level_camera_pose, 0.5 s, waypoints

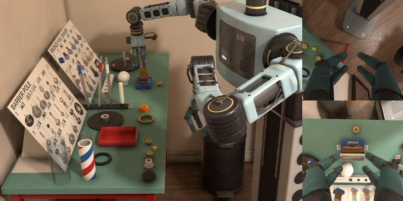R -89 781 1878, 5 100 0, -2 0 -100, 56, tips 18 -36 131, 19 36 131, -19 32 131, -19 -33 131. L 128 748 1205, 0 100 0, 75 0 -66, 22, tips 19 19 131, 19 -20 131, -19 -19 131, -19 19 131. Base. Camera 906, -2 47 88, 100 5 0
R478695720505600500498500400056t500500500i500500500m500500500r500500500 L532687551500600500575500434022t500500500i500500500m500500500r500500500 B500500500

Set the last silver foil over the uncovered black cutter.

R478697720505600500498500400041t500502500i500496500r500499500 L532687551500600500575500434023t500501500r500499500
